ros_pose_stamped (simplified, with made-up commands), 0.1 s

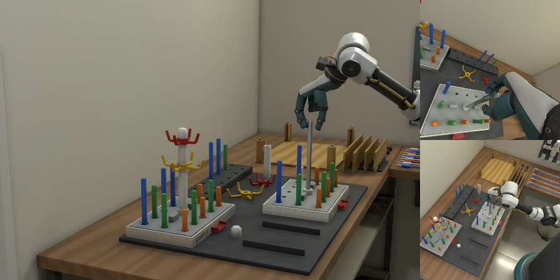R 609 -268 229, 0 0 -100, 71 -71 0, 25, tips 15 27 124, 24 67 125, 7 67 125, -10 41 63, -22 40 57. Base. Camera 849 1312 541, 2 -98 -22, -100 -2 0
pose: {position: {x: 0.6094, y: -0.2683, z: 0.2288}, orientation: {x: -0.924, y: -0.382, z: -0.001, w: 0.000}}
gripper: {position: 0.0251}
thumb: {thumb_x: 0.0147, thumb_y: 0.0270, thumb_z: 0.1243}
index: {index_x: 0.0238, index_y: 0.0672, index_z: 0.1254}
middle: {middle_x: 0.0065, middle_y: 0.0671, middle_z: 0.1251}
ring: {ring_x: -0.0102, ring_y: 0.0407, ring_z: 0.0627}
little: {little_x: -0.0217, little_y: 0.0401, little_z: 0.0568}
base: {forward: 0.0000, left: 0.0000, turn_left: 0.000}

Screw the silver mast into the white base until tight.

pose: {position: {x: 0.6092, y: -0.2679, z: 0.2319}, orientation: {x: -0.918, y: -0.398, z: -0.001, w: 0.001}}
gripper: {position: 0.0242}
thumb: {thumb_x: 0.0151, thumb_y: 0.0272, thumb_z: 0.1246}
index: {index_x: 0.0236, index_y: 0.0667, index_z: 0.1255}
middle: {middle_x: 0.0063, middle_y: 0.0664, middle_z: 0.1251}
ring: {ring_x: -0.0102, ring_y: 0.0415, ring_z: 0.0650}
little: {little_x: -0.0217, little_y: 0.0396, little_z: 0.0582}
base: {forward: 0.0000, left: 0.0001, turn_left: 0.000}
